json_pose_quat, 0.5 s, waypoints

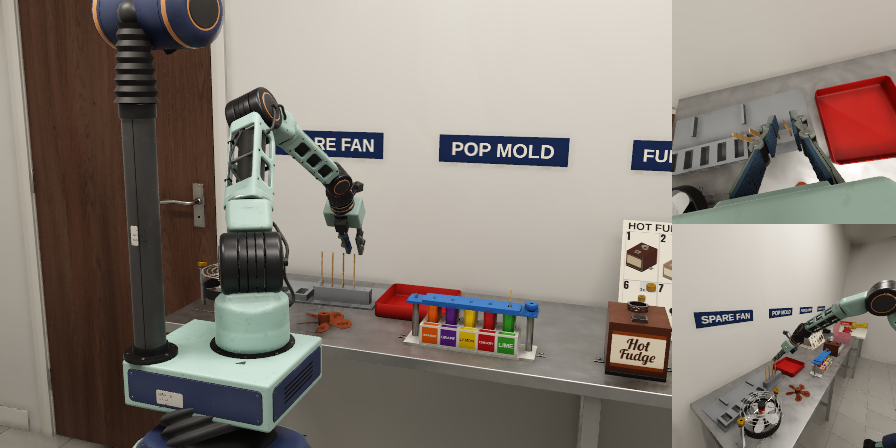R 758 62 169, 65 4 -76, 6 -100 0, 23. Base. Camera -976 -534 615, 92 34 -20, 35 -94 0
{"arm": {"position": [0.758, 0.062, 0.169], "rotation": [0.011, -0.938, -0.030, -0.345], "gripper": 0.023}, "base": [0.000, 0.000, 0.000]}

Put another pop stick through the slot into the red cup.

{"arm": {"position": [0.762, 0.064, 0.141], "rotation": [0.010, -0.939, -0.026, -0.344]}}
